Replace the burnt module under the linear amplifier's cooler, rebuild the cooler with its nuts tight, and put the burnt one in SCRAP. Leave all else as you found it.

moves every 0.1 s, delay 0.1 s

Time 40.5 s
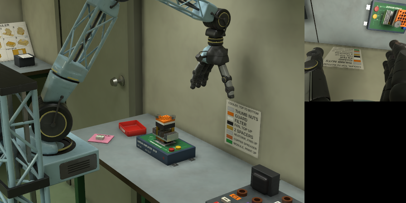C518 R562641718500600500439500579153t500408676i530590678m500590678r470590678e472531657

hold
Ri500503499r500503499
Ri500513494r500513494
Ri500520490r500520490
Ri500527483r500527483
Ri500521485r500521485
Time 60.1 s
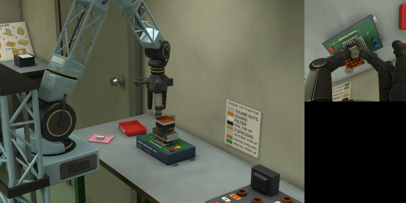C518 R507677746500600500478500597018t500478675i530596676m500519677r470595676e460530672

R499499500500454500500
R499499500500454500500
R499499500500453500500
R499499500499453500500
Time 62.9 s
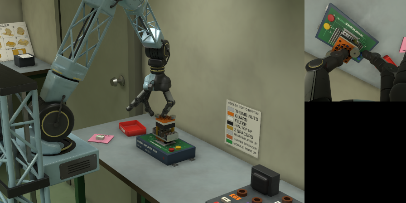C518 R507676746500600500411500546033t500471675i530623659m500527678r470622660e467531667

R500500500500545500500
R500500500501545500500
R500499500501545500500
R500499499500545500500
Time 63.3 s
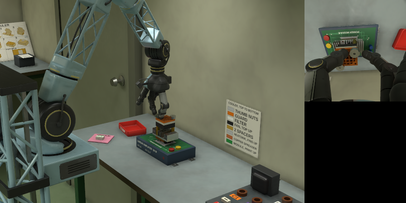C518 R507676746500600501469500595033t500471675i530623659m500527678r470622660e460530671

R501500500500545500500
R501500500500545500500
R500500500500545501500
R500500500500545501500
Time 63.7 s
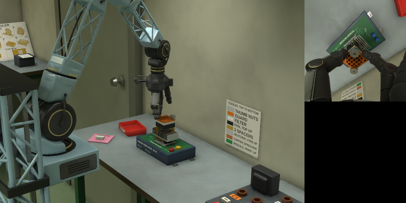C518 R507676746500600500529500596033t500471675i530623659m500527678r470622660e457529674

R500500499500545500500
R500500499500545500500
R500500500500545500500
R500500500500545500500
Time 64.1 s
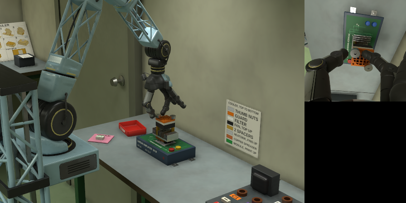C518 R507676745500600500583500556033t500471675i530623659m500527678r470622660e452529678

R500500500500545500500
R500500499500545500500
R500500500500545500500
R500500500500545500500
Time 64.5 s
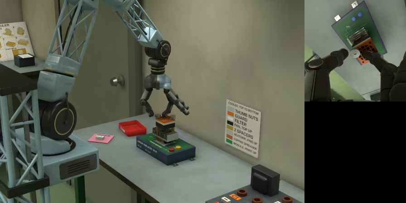C518 R507676745500600500599500490033t500471675i530623659m500527678r470622660e448529682

R500500500500545500500
R500500499500545500500
R500500500500545500500
R499500500500545500500
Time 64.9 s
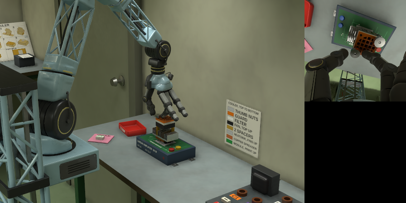C518 R507676745500600500570500429033t500471675i530623659m500527678r470622660e444530685

R499500500500545500500
R500500500500545500500
R500500500500545501500
R500501500500545501500
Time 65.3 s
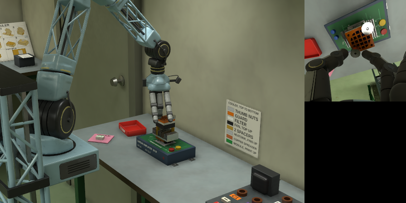C518 R507676746500600500500500400033t500471675i530623659m500527678r470622660e438531691

R500501500500546500500
R499500500499546500500t500501500i500502498m500499500r500503497
R499500500499539500500t500504500m500495500
R500501500500529500500t500508500m500492500e487505513
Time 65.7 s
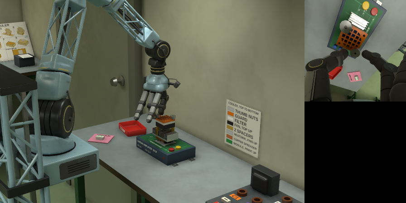C518 R506676746500600500443500418032t500471675i530623659m500526678r470621660e433532695

R501501499500516500500t500509500m500496500
R500500500500503500500t500504500m500496500
R500500499500488500500t500501500m500496499e499500501
R500500499500476500500t500506498i500499500m500488496r500501499
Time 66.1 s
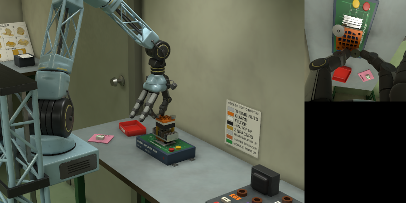C518 R507676746500600500433500426022t500476676i530622659m500521678r470621661e430534698

R500500500500465500500t500511495i500496504m500481492r500497502
R500500500500457500500t500514494i500493506m500480491r500494505
R500499500500453499500t500514495i500493505m500479492r500494505
R500499500500452499500i500493505r500495503
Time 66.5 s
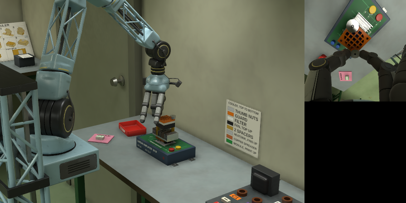C518 R507676745500600500487500401019t500477675i530615665m500519677r470613667e434532694

R500499500500453500500i500493505r500496503
R501499500500453500500i500493505r500496503
R500499500501453500500r500495503
R500499500501454500500i500499501r500498501
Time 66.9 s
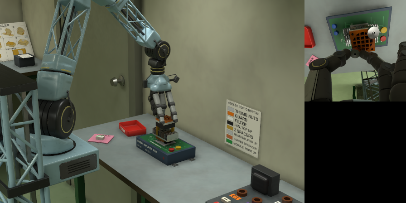C518 R507676745501600500556500417019t500478675i530607671m500520678r470607671e440530689

R501499501500455500500
R500499501500456500500r500497501
R500499501500456500500
R500499501500455500500r500495503
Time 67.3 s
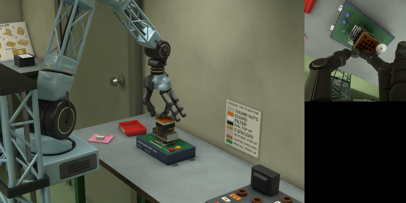C518 R507676745500600500596499471019t500478675i530606671m500519678r470604672e445530685

R500499501500455500500r500494503
R500499501500455500500
R500499501500455500500
R500499501500455501500r500497501
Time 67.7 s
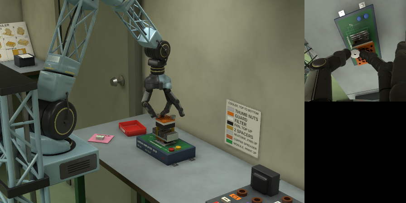C518 R507676745501600500592499539019t500478675i530606671m500519678r470598675e449529681

R500499501500455501500
R500499501500455500500m500479491r500497501
R499499501500455500500
R499499501500455500500
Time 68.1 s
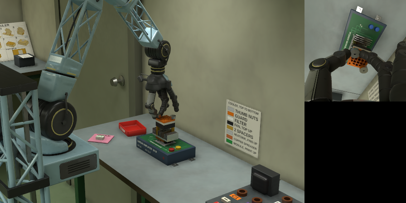C518 R507676746500600500546500589019t500477675i530606671m500519678r470595676e454529677

R499499500500455500500
R499499500500456500500
R499499500500456500500
R499499500500455500500
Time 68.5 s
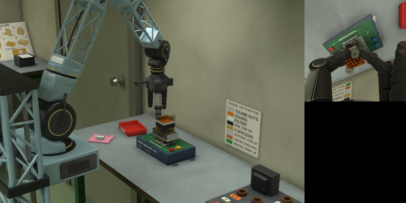C518 R507676746500600500480500598019t500477675i530606671m500519678r470594676e458529674

R499499500500455500500
R499499500500455500500
R499499500500454500500
R499499500500454500500
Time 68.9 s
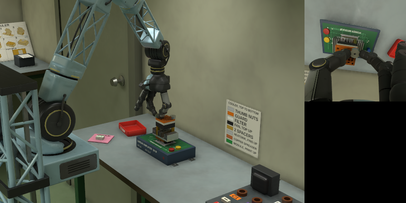C518 R507676746500600500422500563019t500477676i530606671m500519678r470594676e463530669

R499499500499453500500
R500499500499453500500
R500499500500453500500
R500499499500453500500
